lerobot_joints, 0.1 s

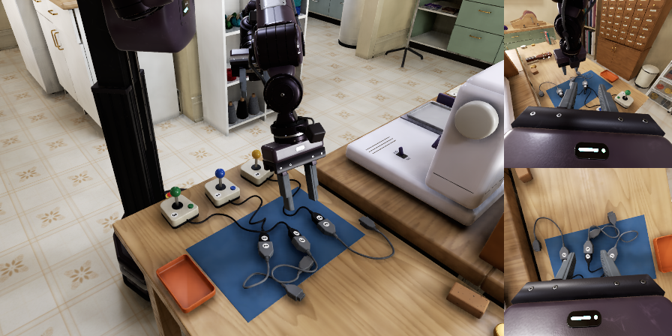R joints 107 -12 115 103 48 -2 53, 467 -524 126, 23 -30 -93, -81 -59 -1, 47. L joints 88 6 -105 105 -4 -18 -96, 355 -305 245, 12 -94 -32, -99 -10 -8, 40. Torso joints 726. Camera 423 -1068 604, -8 80 -60, 99 10 1
{"right_j1.pos": 106.8, "right_j2.pos": -12.3, "right_j3.pos": 115.3, "right_j4.pos": 103.2, "right_j5.pos": 47.8, "right_j6.pos": -2.5, "right_j7.pos": 52.8, "right_grip.pos": 43, "left_j1.pos": 87.7, "left_j2.pos": 5.9, "left_j3.pos": -105.2, "left_j4.pos": 105.4, "left_j5.pos": -3.5, "left_j6.pos": -17.6, "left_j7.pos": -95.9, "left_grip.pos": 36, "t1.pos": 725.8}

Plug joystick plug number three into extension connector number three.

{"right_j1.pos": 107.2, "right_j2.pos": -12.6, "right_j3.pos": 115.0, "right_j4.pos": 103.6, "right_j5.pos": 48.1, "right_j6.pos": -2.1, "right_j7.pos": 52.5, "right_grip.pos": 43, "left_j1.pos": 87.7, "left_j2.pos": 5.8, "left_j3.pos": -105.2, "left_j4.pos": 105.3, "left_j5.pos": -3.4, "left_j6.pos": -17.5, "left_j7.pos": -96.0, "left_grip.pos": 36, "t1.pos": 725.8}
